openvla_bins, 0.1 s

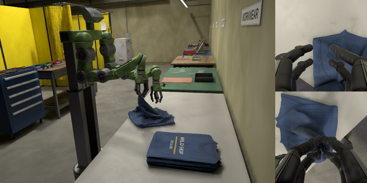R 34 24 1485, 5 96 29, -91 16 -38, 0, tips 18 -3 147, 18 6 148, -18 10 146, -18 -6 147. L 157 77 1729, 5 96 29, 46 24 -86, 35, tips 18 26 146, 18 -25 146, -18 -26 147, -18 26 146. Base. Camera 1448, -5 -96 -28

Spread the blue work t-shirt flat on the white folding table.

128 128 128 128 128 128 0 128 128 128 128 128 128 128 128 128 128 128 128 128 131 128 128 128 128 72 128 128 128 128 128 128 128 128 128 128 128 128 128 128 128
